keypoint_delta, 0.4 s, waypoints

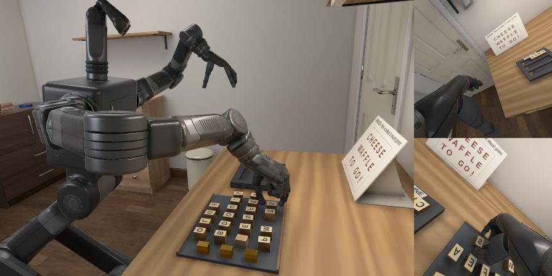R 146 366 659, 0 100 0, 97 0 -23, 17, tips 15 24 124, 15 70 125, 6 43 74, -10 40 66, -22 39 59. L 42 123 1174, 0 100 0, -99 0 14, 96, tips 15 12 123, 21 -106 124, 4 -106 125, -13 -107 122, -28 -104 102. Base. Camera 406, -1 28 96, 100 5 0

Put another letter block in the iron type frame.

R499504500506501499497501501t500503500i500497500m500500500r500500500l500500500 L500500500500499500500499500 B500500500
